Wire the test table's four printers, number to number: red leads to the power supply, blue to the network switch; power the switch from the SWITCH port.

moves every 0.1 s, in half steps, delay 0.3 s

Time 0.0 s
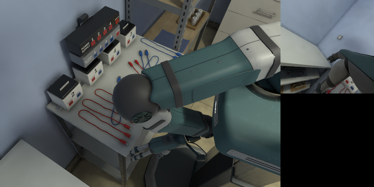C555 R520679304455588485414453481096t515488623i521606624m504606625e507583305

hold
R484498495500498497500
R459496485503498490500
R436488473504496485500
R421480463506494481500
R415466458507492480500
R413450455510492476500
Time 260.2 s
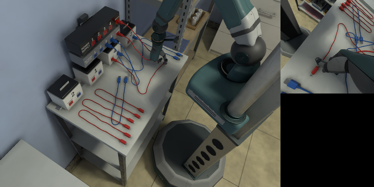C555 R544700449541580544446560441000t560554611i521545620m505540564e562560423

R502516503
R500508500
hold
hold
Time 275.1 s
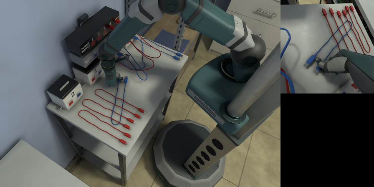C555 R481706414505580560492560421000t559554610i520545619m505540564e534580396

hold
Rt484506501
Rt484507500i500501501
hold
Rt485505501
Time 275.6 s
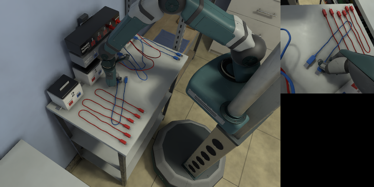C555 R481706413505580560492560421000t549557612i520545619m505540564e534580396

Rt486503502i501500500
Rt488501502
Rt488499503
hold
hold
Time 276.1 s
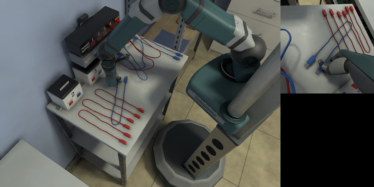C555 R481705413505580560492560421000t548556612i520546620m505540564e534580396

hold
R500490500
R500478497500492500500
R501464487501468502500
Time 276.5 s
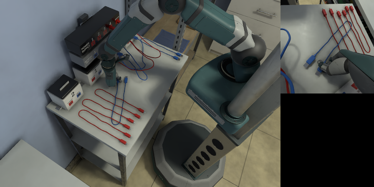C555 R481706413505580560492560421000t549554613i521545620m505540564e534580396

R501458477502446503500
R502466479501450502500
R501482487500468500500
R499494496500486500500
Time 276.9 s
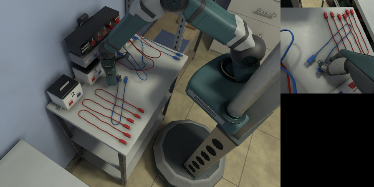C555 R481703413502580560496560420000t549554613i521546620m505540564e536577395

hold
hold
hold
R499500498500488500500
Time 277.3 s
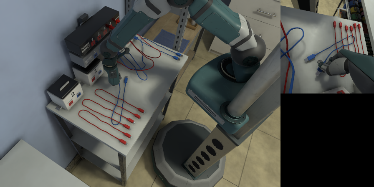C555 R480697409483579558519561423000t549554613i521546620m505540564e538572393

R498500494501474502500
R496500491502452503500
R493500490502434503500
R485502496504430502500
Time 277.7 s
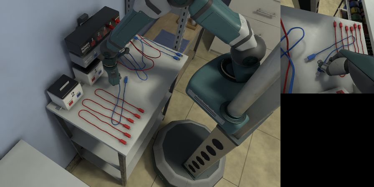C555 R480697409481579558521561424000t549554613i521546620m505540564e539572392

R476504505504438502500
R469508515502458503500
R464508522501476502500
R467506522
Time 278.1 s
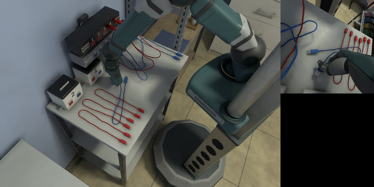C555 R477697407458578547548563439000t549554613i521546620m505540564e539571391

R471504518
R483504510
R492502506
hold
